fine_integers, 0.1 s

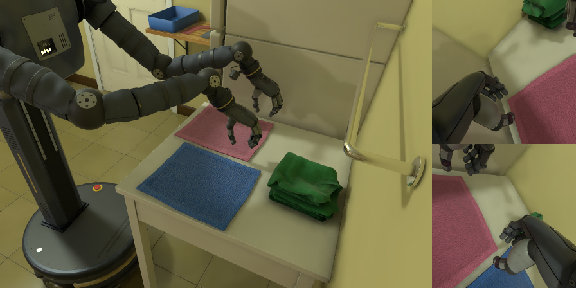R 677 93 867, 5 -9 -99, 92 38 2, 36, tips 15 21 124, 21 73 126, 4 72 126, -13 73 122, -27 75 109. L 702 295 866, 2 10 -99, -99 11 -1, 37, tips 15 -21 124, 21 -72 125, 4 -72 126, -13 -73 122, -28 -75 110. Base. Camera 832 -635 1422, -25 75 -61, 94 34 4
67655,9307,86726,16891,25322,-706,3638,1487,2110,12435,2099,7264,12552,374,7232,12577,-1289,7294,12206,-2697,7502,10916,70236,29493,86641,-20445,22720,966,3650,1481,-2096,12431,2107,-7243,12544,424,-7249,12551,-1293,-7340,12203,-2794,-7488,10962,0,0,0

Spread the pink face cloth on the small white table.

68559,9695,85692,18805,24914,-149,3647,1499,2115,12438,2095,7255,12550,378,7196,12572,-1287,7301,12203,-2703,7518,10916,71168,29840,85616,-22305,21832,226,3650,1496,-2115,12434,2102,-7206,12541,427,-7243,12547,-1288,-7306,12199,-2790,-7506,10962,0,0,0
